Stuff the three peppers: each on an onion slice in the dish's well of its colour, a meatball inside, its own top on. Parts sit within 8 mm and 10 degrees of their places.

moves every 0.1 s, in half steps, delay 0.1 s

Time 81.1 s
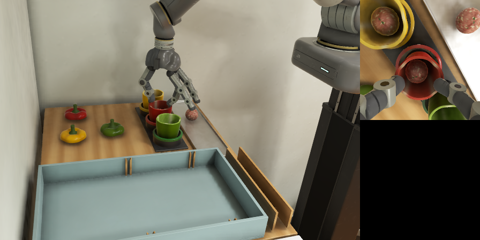C526 R493618529500600500595500469043t500465676i530615664m500531678r470616664e546494468

Ri500507495r500507495
R504498504t500497500m500503500r500507495
R517490510i500504497r500505496
R534482520i500503498
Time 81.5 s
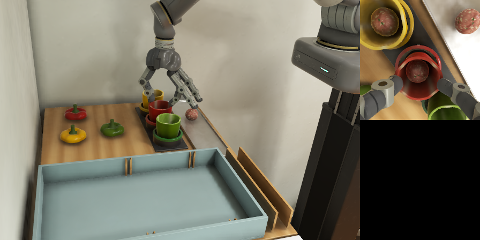C526 R493618530500600500595500469050t500462676i530621659m500536678r470623658e547493468

R560486534i500503498
R579494546r500501499
R588502551
R584512549
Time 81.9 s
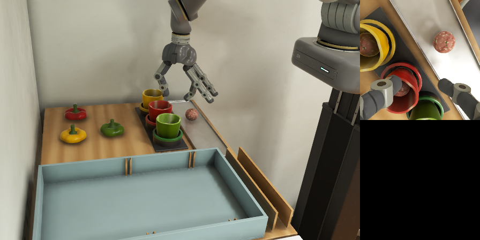C526 R508615538499600500595501469053t500461676i530625657m500537678r470624658e549487471

R566530537
R543542524r500502498
R519538512
R506528503
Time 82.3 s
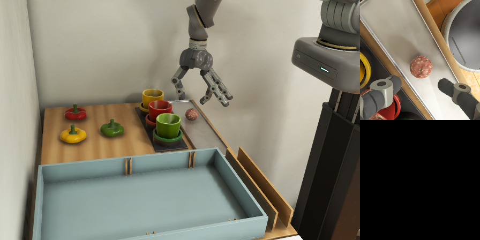C526 R520622546499600500595500469053t500461676i530625657m500537678r470623659e546485477

R500514500
R500504500
hold
hold
R500524502
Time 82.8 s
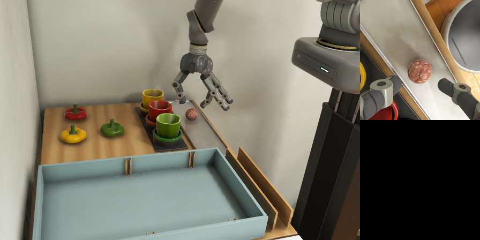C526 R521625546500600500595500469053t500461676i530625657m500537678r470623659e544488478

R500546502e478540498
R500550500e480542498
R500540498t500504500m500495500r500502498e484530502
R502524500t500505500m500494500e490518503
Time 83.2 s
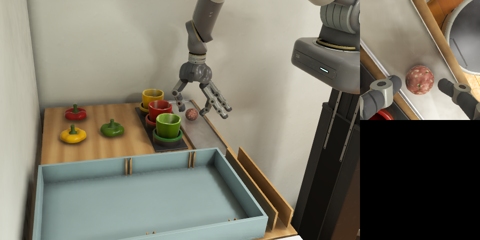C526 R521634546500600500595500469053t500461676i530625657m500537678r470623659e541495478

R500510500t500505500e496508502
R500504500t500505500m500494500e498502500
Rt500505500m500494500
Rt500505500m500494500
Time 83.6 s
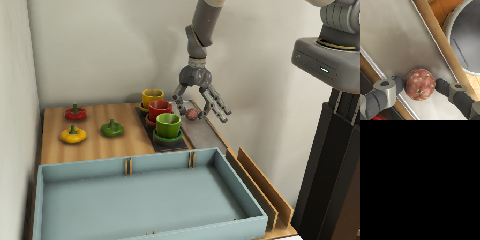C526 R521636546500600500595500469041t500466676i530625657m500530679r470622659e539497479

Rt500502500m500496499r500502498
R500496500t500501499i500497502r500500499
R500480500i500496503r500499501
R500458498i500496503
R495432487i500495504m500498499r500501499
